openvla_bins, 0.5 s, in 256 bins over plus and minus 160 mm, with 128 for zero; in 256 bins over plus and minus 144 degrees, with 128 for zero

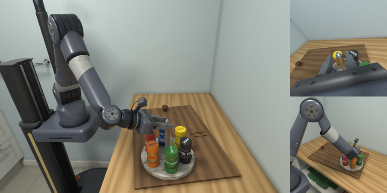R 82 102 628, 89 15 42, 34 38 -86, 40. Base. Camera 556, -6 -90 -43

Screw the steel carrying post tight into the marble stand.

129 129 129 125 124 137 92 128 128 128
